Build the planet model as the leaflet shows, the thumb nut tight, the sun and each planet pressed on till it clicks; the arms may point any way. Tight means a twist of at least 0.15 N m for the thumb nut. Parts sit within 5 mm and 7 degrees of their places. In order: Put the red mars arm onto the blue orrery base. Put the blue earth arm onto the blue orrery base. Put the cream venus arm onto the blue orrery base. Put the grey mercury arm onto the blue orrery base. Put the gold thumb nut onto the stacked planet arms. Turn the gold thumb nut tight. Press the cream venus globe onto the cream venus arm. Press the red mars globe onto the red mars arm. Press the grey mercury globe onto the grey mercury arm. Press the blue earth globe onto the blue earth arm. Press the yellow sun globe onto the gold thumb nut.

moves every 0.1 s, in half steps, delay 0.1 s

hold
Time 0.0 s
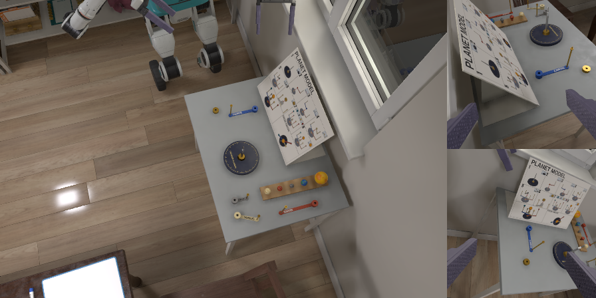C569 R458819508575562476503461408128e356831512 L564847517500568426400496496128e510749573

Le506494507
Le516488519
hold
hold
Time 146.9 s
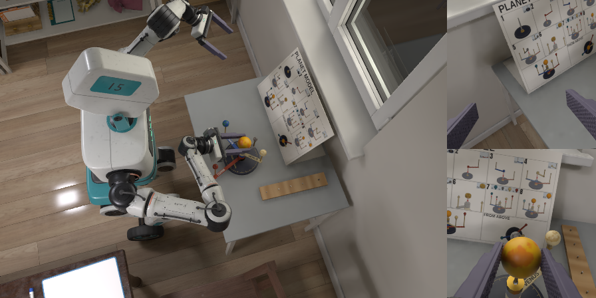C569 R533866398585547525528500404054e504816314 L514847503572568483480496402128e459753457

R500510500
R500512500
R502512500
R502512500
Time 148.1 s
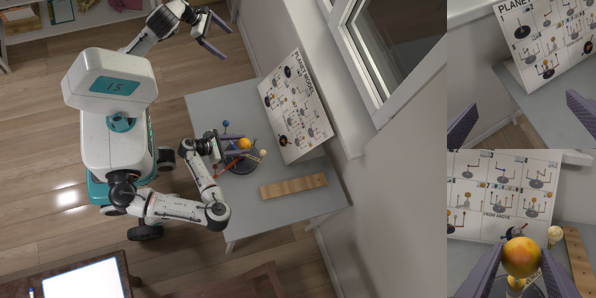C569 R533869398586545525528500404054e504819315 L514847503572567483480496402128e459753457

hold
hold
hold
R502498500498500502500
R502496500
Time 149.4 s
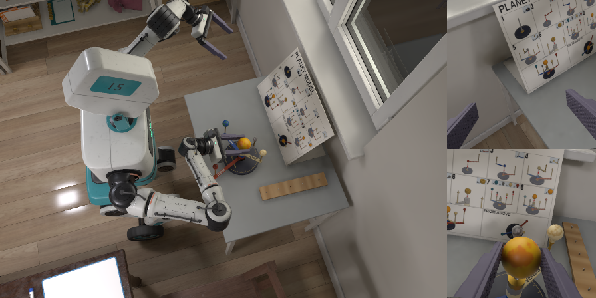C569 R533869398585547524528500404054e504818315 L514847503572568483480496402128e459753457

hold
hold
hold
hold
R500500500500500500515
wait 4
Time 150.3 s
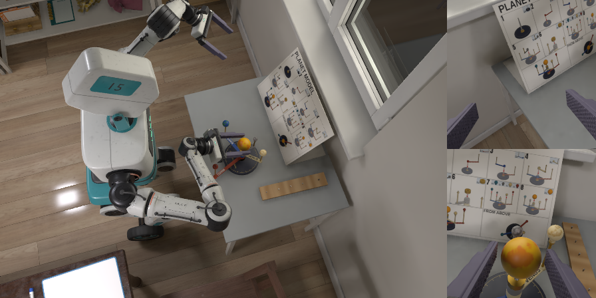C569 R533869398585547524528500404069e504818315 L514847503572568483480496402128e459753457

hold
R500484498500500502531
R499466494501500504500
R498450478498500509500
R492444461496500511500
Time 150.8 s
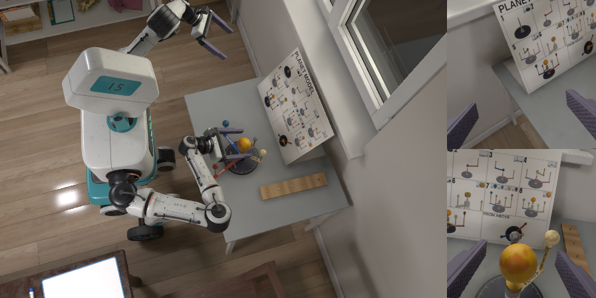C569 R533864397584549524528500404100e503816313 L514847503572568483480496402128e459753457

R491436449496500511500
R491432445496500511500
R490428443497500513500
R490430443497500515500
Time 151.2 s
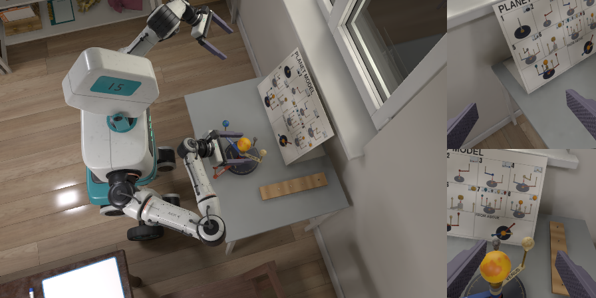C569 R531850386579557523528500404100e499806301 L514847503572568483480496402128e459753457

R491434445495502513500
R490440451497502513500
R492452463498500511500
R496466472497500507500
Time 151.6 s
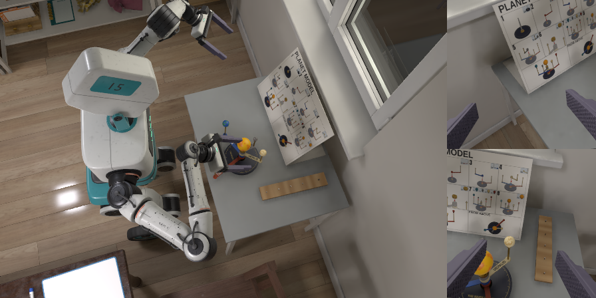C569 R528836375573565522528501404100e491797287 L514847503572567483480496402128e459753457

R499484486
R499496496
hold
hold
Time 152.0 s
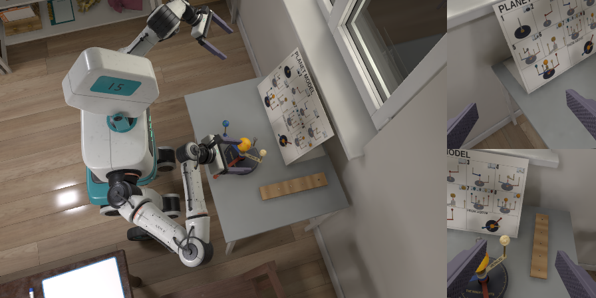C569 R528832372572567521528500404100e488795284 L514847503572568483480496402128e459753457

hold
hold
hold
hold
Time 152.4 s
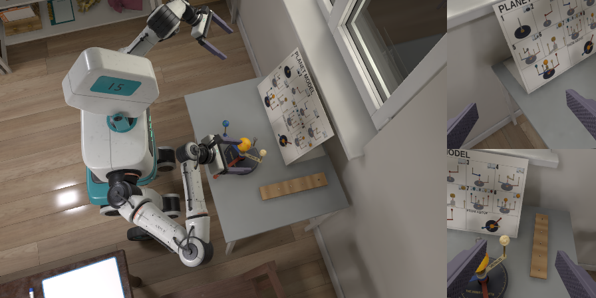C569 R528832372572567521528500404100e488795284 L514847503572568483480496402128e459753457

hold
hold
hold
hold
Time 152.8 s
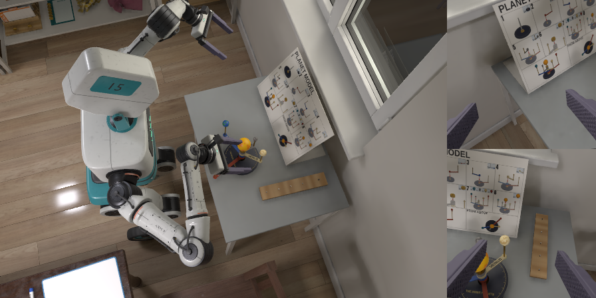C569 R528832372572567521528500404100e488795284 L514847503572568483480496402128e459753457

done
